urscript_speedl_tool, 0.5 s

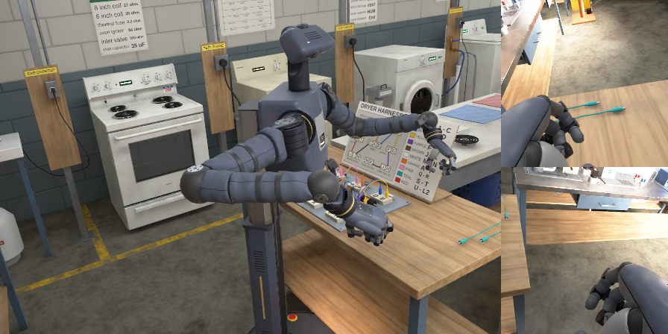R 241 592 924, 6 94 34, 99 0 -17, 13, tips 17 27 107, 17 67 108, 7 43 74, -10 40 66, -21 40 59. L 639 701 1483, -34 89 -30, -67 0 74, 14, tips 17 -27 107, 17 -67 108, 6 -44 74, -10 -41 66, -21 -39 59. Base. Camera 865, -3 38 92, 100 8 0

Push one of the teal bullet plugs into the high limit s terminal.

speedl(in_tool([0.000, 0.000, 0.000, 0.00, 0.00, 0.00]), a=5) # right
rq_move(220) # right
set_thumb([0.000, 0.000, 0.000]) # right
set_index([0.000, 0.000, 0.000]) # right
set_middle([0.000, 0.000, 0.000]) # right
set_ring([0.000, 0.000, 0.000]) # right
set_little([0.000, 0.000, 0.000]) # right
speedl(in_tool([0.024, -0.220, 0.125, -0.12, 0.11, 0.23]), a=5) # left
rq_move(218) # left
set_thumb([0.000, 0.000, 0.000]) # left
set_index([0.000, 0.000, 0.000]) # left
set_middle([0.000, 0.000, 0.000]) # left
set_ring([0.000, 0.000, 0.000]) # left
set_little([0.000, 0.000, 0.000]) # left
set_base([0.000, 0.000, 0.000])
